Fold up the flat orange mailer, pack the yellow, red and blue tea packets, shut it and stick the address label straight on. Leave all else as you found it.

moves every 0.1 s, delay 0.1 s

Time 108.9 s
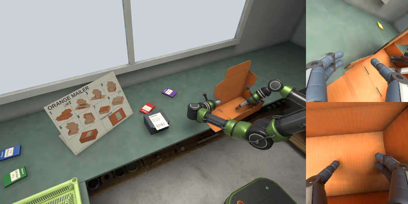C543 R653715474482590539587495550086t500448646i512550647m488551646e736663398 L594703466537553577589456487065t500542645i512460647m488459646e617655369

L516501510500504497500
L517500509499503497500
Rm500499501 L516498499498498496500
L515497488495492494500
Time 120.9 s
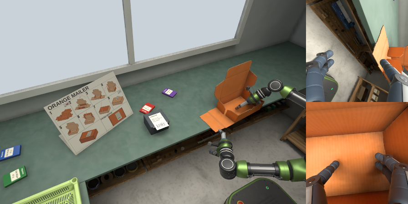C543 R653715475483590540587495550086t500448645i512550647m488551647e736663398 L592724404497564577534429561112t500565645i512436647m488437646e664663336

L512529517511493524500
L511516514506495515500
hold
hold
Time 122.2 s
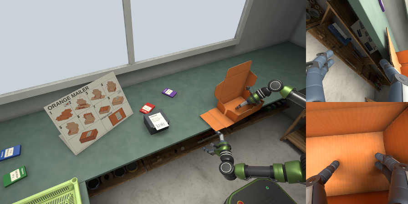C543 R653714474482590540587495550085t500448646i512550647m488551647e736664398 L590732415477552582547432556112t500565645i512436647m488436646e659664335

Rt500499500 L500460510490507489500
L501455513486509488500
L504451517484511489500
L508450520483512491500
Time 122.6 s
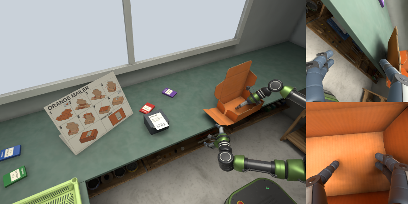C543 R653715475482590540587495550086t500448645i512550647m488551646e736664398 L590720418489562578544433560112t500565645i512436647m488436646e661663334

L513451523484513493500
L519454527487513496500t500501500
Rm500497502 L525458531490514500500t500500501i500501499
L529465536494514505500
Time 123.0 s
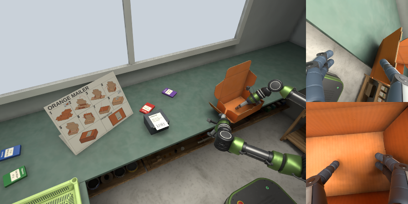C543 R653715475482590540587495550086t500448645i512550647m488551646e736663398 L593705425505575566548441565111t500565645i512436647m488436646e656664334

L531471540498513510500t500499500i500502500m500502500
Rt500500501 L532477543500512514500t500496500i500503501m500504501
L531482542502512516500t500489501i500508502m500510502
L528489538503510516500t500479501i500517502m500518502
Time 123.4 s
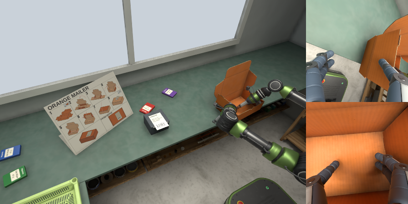C543 R653715475483590540587495550086t500448645i512550647m488551647e736663398 L603694437507579561562449559106t500561646i512438647m488438647e652664335

L523496533504507514500t500476500i500520501m500520501
L519500529504505513500t500476497i500521499m500521499
L517502526504504512500t500517497i500492498m500491498
L512502518503503509500t500528498
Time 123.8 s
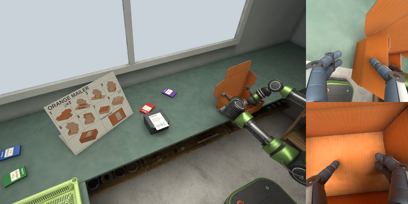C543 R653715474482590540587495550085t500448645i512550647m488551647e736663398 L611692448499578563575459552059t500535647i512458648m488459648e649664336

L507502510t500533497
Rt500499501 Lt500523496
hold
hold
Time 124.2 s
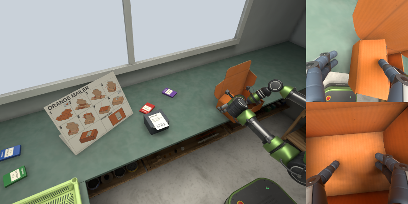C543 R653714474482590540587495550085t500448646i512550647m488551647e736663398 L614692453495576565580464549102t500564644i512445647m488445647e649664336

Lt500501499
L500501502t500497501i500502500m500502500
Rm500497500 L503504506500501502500t500489503
L506508511500501504500t500488503i500504500m500504500
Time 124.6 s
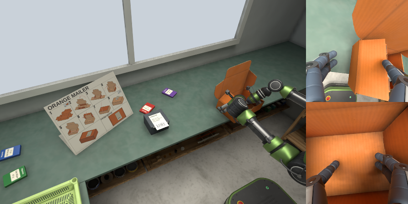C543 R653714474482590540587495550085t500448646i512550647m488551647e736663398 L614692453495576565580464548107t500569642i512445646m488445646e649664336

L509513515500501506500t500487504i500505501m500505501
L509515517500501508500t500479503i500512501m500512501
Rm500498501 L508517516501501507500t500471501i500518500m500518500
Rt500500499 L506518514t500468499i500521499m500521499
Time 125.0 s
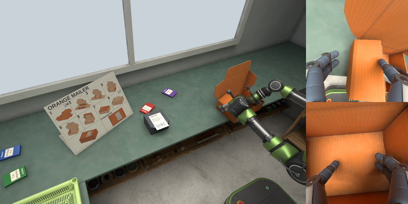C543 R653715475482590539586496550086t500448646i512550647m488551646e736663398 L617695456492575566582468547089t500557646i512451647m488451647e648664337

L505520512502500503500t500483499i500511499m500511499
L504521512502500503500t500503499i500494500m500497500
Rt500500501 L502522511501501503500t500505499i500491500m500497500
L501526511500502503500t500502499i500492502m500499500
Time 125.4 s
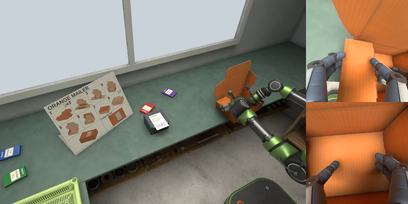C543 R653715475483590540587495550086t500448645i512550647m488551646e736663398 L618699460488573567584472546061t500541646i512465645m488460647e647664337

L498523510499503503500m500501500
L497519506498503504500t500498500i500502500m500502500
L496516504497502505500t500497501
L496513503497502506500t500494500i500505499m500504499
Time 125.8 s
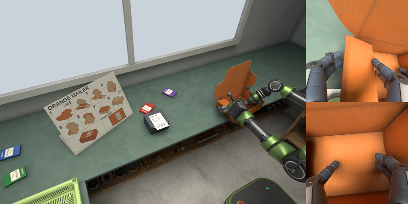C543 R653715475482590540587495550086t500448645i512550647m488551646e736663398 L619706462487572568587475543068t500543645i512457647m488459647e646665339

L496511502497501507500
L496509502497501508500t500494500i500502500
L496509501497501508500m500501500
Rm500498502 L496507501498501508500
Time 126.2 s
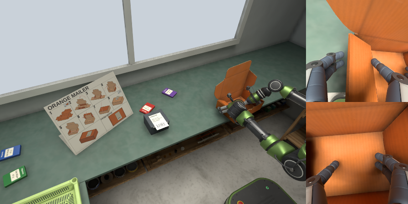C543 R653715475482590540587495550086t500447645i512550647m488551646e736663398 L618708463484573566589481542063t500542645i512462646m488462646e646665340

Rt500501501 L496505500498500507500t500493500i500503500m500503500
L497503499499499506500t500493500i500504500
L498503499500498504500t500493500m500503500
Rm500498501 L499503498501497502500t500493499i500504500m500504500
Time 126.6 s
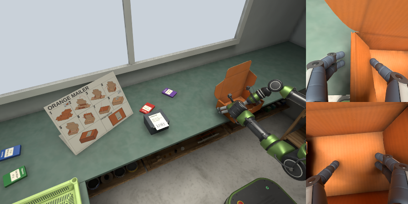C543 R653714475483590540587495550086t500448646i512550647m488551647e736664398 L617710463479573565590489541057t500538645i512464646m488464646e646665340

L499502499502496500500t500493499i500504500m500504500
L499502499502496500500t500492499i500505500m500505500
L499502499502496500500t500492499i500506499m500506499
L500502499502496500500t500491499i500506499m500506499
